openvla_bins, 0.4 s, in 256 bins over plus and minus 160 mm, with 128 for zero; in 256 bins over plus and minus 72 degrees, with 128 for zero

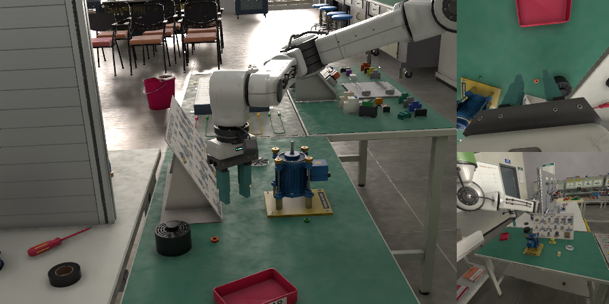R 13 87 1089, 5 94 35, -84 23 -50, 40. Base. Camera 1369, -5 -93 -36

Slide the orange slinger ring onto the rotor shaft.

110 154 172 128 128 128 108 128 128 128
